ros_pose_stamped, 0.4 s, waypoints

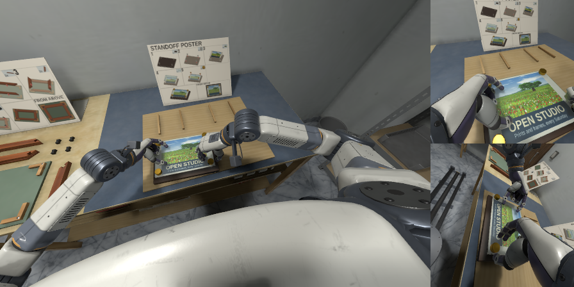R 380 -69 87, 1 0 -100, 41 91 0, 38, tips 14 21 125, 24 73 126, 6 73 125, -10 40 66, -21 40 59. L 454 107 70, -7 -58 -81, -100 3 6, 38, tips 11 -9 124, 21 -88 125, 5 -36 72, -9 -34 63, -20 -35 59. Base. Head -15 56. Camera 119 -18 584, 54 -14 -83, -26 -97 0
right_pose: {position: {x: 0.3800, y: -0.0692, z: 0.0866}, orientation: {x: 0.211, y: 0.977, z: 0.000, w: 0.003}}
right_gripper: {position: 0.0375}
right_thumb: {thumb_x: 0.0145, thumb_y: 0.0206, thumb_z: 0.1245}
right_index: {index_x: 0.0236, index_y: 0.0729, index_z: 0.1257}
right_middle: {middle_x: 0.0062, middle_y: 0.0734, middle_z: 0.1254}
right_ring: {ring_x: -0.0098, ring_y: 0.0399, ring_z: 0.0659}
right_little: {little_x: -0.0215, little_y: 0.0396, little_z: 0.0594}
left_pose: {position: {x: 0.4537, y: 0.1067, z: 0.0695}, orientation: {x: 0.668, y: -0.678, z: 0.192, w: 0.240}}
left_gripper: {position: 0.0376}
left_thumb: {thumb_x: 0.0112, thumb_y: -0.0093, thumb_z: 0.1240}
left_index: {index_x: 0.0213, index_y: -0.0880, index_z: 0.1250}
left_middle: {middle_x: 0.0053, middle_y: -0.0358, middle_z: 0.0720}
left_ring: {ring_x: -0.0090, ring_y: -0.0344, ring_z: 0.0630}
left_little: {little_x: -0.0203, little_y: -0.0351, little_z: 0.0587}
base: {forward: 0.0000, left: 0.0000, turn_left: 0.000}
head: {pan: -0.262, tilt: 0.979}

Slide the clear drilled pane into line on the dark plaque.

right_pose: {position: {x: 0.3800, y: -0.0690, z: 0.0872}, orientation: {x: 0.211, y: 0.977, z: 0.001, w: 0.003}}
right_thumb: {thumb_x: 0.0146, thumb_y: 0.0206, thumb_z: 0.1246}
right_middle: {middle_x: 0.0062, middle_y: 0.0735, middle_z: 0.1254}
right_ring: {ring_x: -0.0098, ring_y: 0.0399, ring_z: 0.0660}
right_little: {little_x: -0.0211, little_y: 0.0395, little_z: 0.0586}
left_pose: {position: {x: 0.4537, y: 0.1065, z: 0.0665}, orientation: {x: 0.671, y: -0.676, z: 0.192, w: 0.238}}
left_gripper: {position: 0.0372}
left_thumb: {thumb_x: 0.0114, thumb_y: -0.0093, thumb_z: 0.1235}
left_index: {index_x: 0.0210, index_y: -0.0876, index_z: 0.1257}
left_middle: {middle_x: 0.0054, middle_y: -0.0356, middle_z: 0.0724}
left_ring: {ring_x: -0.0091, ring_y: -0.0339, ring_z: 0.0638}
left_little: {little_x: -0.0197, little_y: -0.0352, little_z: 0.0586}
base: {forward: 0.0000, left: 0.0006, turn_left: 0.000}
